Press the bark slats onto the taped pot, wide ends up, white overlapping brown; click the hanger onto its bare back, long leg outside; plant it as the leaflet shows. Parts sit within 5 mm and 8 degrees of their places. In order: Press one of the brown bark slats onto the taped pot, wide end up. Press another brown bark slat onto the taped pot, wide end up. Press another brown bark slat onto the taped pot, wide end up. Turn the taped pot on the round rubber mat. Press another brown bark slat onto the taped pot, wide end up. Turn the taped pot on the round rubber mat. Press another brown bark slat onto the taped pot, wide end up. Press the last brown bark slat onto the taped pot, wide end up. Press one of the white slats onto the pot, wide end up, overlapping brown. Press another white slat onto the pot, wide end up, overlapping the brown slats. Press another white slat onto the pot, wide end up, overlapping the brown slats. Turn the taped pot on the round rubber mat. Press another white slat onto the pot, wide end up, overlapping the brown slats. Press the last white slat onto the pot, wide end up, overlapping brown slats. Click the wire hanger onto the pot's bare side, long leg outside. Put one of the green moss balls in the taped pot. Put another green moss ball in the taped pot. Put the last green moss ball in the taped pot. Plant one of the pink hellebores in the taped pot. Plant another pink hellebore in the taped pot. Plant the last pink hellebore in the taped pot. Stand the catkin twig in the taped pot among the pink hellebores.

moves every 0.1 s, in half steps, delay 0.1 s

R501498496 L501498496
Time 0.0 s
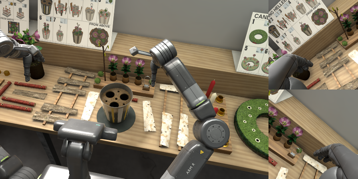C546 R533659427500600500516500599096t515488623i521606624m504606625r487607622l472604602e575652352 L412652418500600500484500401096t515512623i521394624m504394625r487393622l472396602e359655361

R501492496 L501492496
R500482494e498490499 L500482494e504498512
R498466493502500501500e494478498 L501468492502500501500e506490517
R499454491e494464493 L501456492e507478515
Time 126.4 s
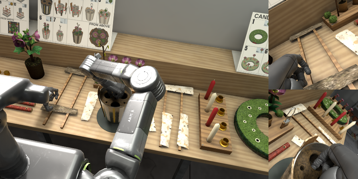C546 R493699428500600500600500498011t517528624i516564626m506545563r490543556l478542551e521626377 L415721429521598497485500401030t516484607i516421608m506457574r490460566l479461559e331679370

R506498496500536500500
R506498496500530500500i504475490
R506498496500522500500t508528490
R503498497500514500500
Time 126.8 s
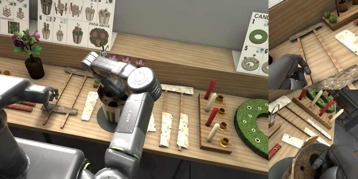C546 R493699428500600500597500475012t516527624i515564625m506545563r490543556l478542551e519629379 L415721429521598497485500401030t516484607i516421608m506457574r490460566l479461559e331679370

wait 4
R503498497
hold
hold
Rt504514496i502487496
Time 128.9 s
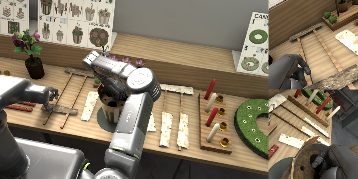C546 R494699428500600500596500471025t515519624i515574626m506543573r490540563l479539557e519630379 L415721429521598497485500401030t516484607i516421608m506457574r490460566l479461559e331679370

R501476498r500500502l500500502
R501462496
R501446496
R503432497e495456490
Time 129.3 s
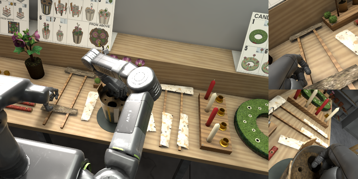C546 R494695428500600500596500471026t515518624i515575626m506544574r490540565l478539559e519628378 L415721429521598497485500401030t516484607i516421608m506457574r490460566l479461559e331679370

R506424496499498502500e496440481
R514418492501492503500e507436475
R529424485502480505500e533438463
R548434475505470508500e559434447
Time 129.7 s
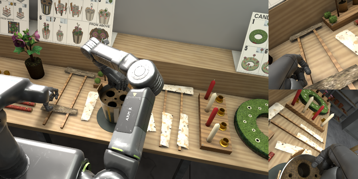C546 R495681428499600500596501473026t515518624i515575626m506544574r490540566l478539560e519617375 L415721429521598497485500401030t516484607i516421608m506457574r490460566l479461559e331679370

R566446467506460511500e587442430
R577452461508450514500e609460415
R584456459507446515500
R584458459509444516500
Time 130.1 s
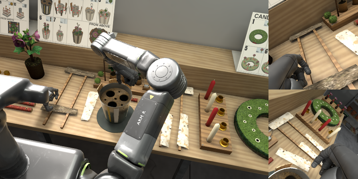C546 R506669422491600503600508500026t515518624i515575626m506544574r490540566l478539560e536606362 L415721429521598497485500401030t516484607i516421608m506457574r490460566l479461559e331679370

R580462460509444516500 L501498498
R575464460510444514500
R571468461510446512500
R564472462510446512500
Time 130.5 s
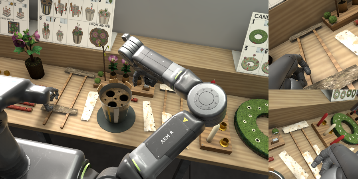C546 R522661414479598503590518539026t515518624i515575626m506544574r490540566l478539560e559609341 L415721429521598497485500401030t516484607i516421608m506457574r490460566l479461559e331679370

R558474466513444511500
R550478470515444510500
R542482473519446507500
R535486475519446505500
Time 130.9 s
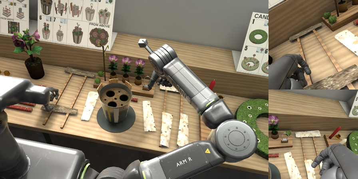C546 R534656408470595502567519572026t515518624i515575626m506544574r490540566l478539560e572620322 L415721429521598497485500401030t516484607i516421608m506457574r490460566l479461559e331679370

R530488477521446506500
R525492480524446505500
R521492484527448502500
R516496485528448500500
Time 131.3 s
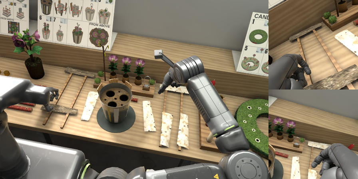C546 R540654403465594504534509593026t515518624i515575626m506544574r490540566l478539560e578631309 L415721429521598497485500401030t516484607i516421608m506457574r490460566l479461559e331679370

R511496487526452499500
R509498488524456498500
R505496491520464497500
R505498493515474499500
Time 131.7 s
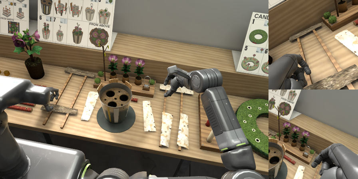C546 R543654401463592509501491600026t515518624i515575626m506544574r490540566l478539560e579638301 L415721429521598497485500401030t516484607i516421608m506457574r490460566l479461559e331679370

R501498496509486499500
R500500500504494500500
hold
R498498499
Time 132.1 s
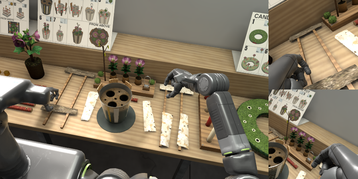C546 R544654400463592511489483598026t515518624i515575626m506544574r490540566l478539560e579640299 L415721429521598497485500401030t516484607i516421608m506457574r490460566l479461559e331679370

hold
L498500499
L498508499
L498516499499500502500
L498528499
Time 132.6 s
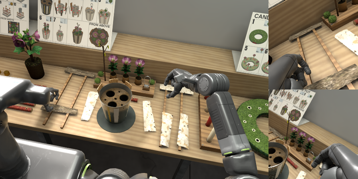C546 R544654400462592511489483598026t515518624i515575626m506544574r490540566l478539560e579640299 L415722429521598497485500401030t516484607i516421608m506457574r490460566l479461559e331679369

L498534499
L498534499
L499528497
L498518499
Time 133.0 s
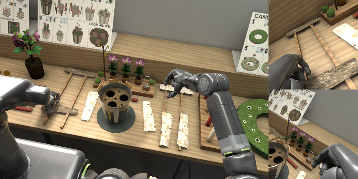C546 R544654400462592511489483598026t515518624i515575626m506544574r490540566l478539560e579640299 L415728429520598497485500401030t516484607i516421608m506457574r490460566l479461559e331681369

L498512499
hold
L498502499
hold
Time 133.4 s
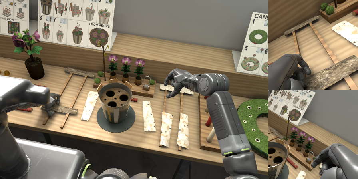C546 R544654400462592511489483598026t515518624i515575626m506544574r490540566l478539560e579640299 L415731429520598497485500401030t516484607i516421608m506457574r490460566l479461559e332683368

Lt500495499i500506500
Lt501490499i501511500
Lt501490499i501511500
Lt500496500i500501499
Lt500499499i501502498m500500499r500500499l500500499
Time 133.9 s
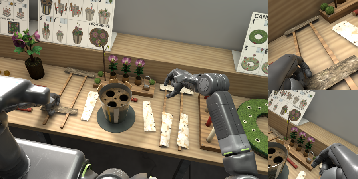C546 R544654400462592511489483598026t515518624i515575626m506544574r490540566l478539560e579640299 L415731429520598497485500401021t517479607i517429609m506457574r490460566l479461559e332683368

Lt500498498m500500497r500500497l500500498
L497498501t500498498i501504498l500500497
L500494500t500495499i500506499m500500497r500500497
L500486500t500494499m500500497r500500497l500500498
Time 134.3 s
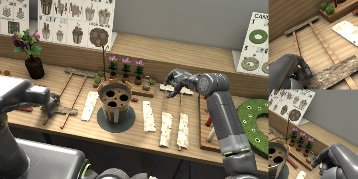C546 R544654400462592511489483598026t515518624i515575626m506544574r490540566l478539560e579640299 L415731429520598497485500401021t517478606i517428607m506457572r491460563l479461557e332683368

L500478500i501507498m500500497l500499498
L498468499i501506498m500500497r500500497l501499498
L498458499t500496499i501504499m500500497l501499498
L498456499m500500497r499499498l500499498
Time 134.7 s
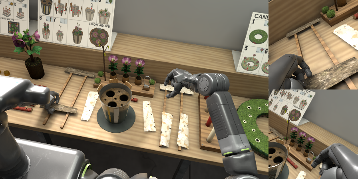C546 R544654400462592511489483598026t515518624i515575626m506544574r490540566l478539560e579640299 L415726429520598497485500401021t517478607i517428608m506456568r491460560l479460554e331681369

L499462502m500499498
L500476500
hold
hold
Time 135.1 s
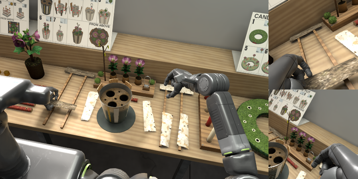C546 R544654400462592511489483598026t515518624i515575626m506544574r490540566l478539560e579640299 L415720429520598497485500401021t517478607i517428608m506456565r490459558l478459553e331679370

L498500499
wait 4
L497500501
hold
hold
hold
L503494499504506501500
L508488497510514502500
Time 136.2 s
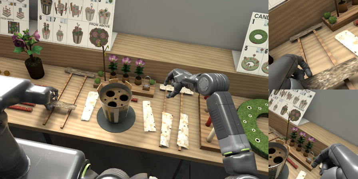C546 R544654400462592511489483598026t515518624i515575626m506544574r490540566l478539560e579640299 L415720429520598497485500401021t517478607i517428608m506456565r490459558l478459553e331679370

L517480494519526501500
L528474489527534502500
L533468487533542502500
L537464486537546503500i500505498r500499499e489486496
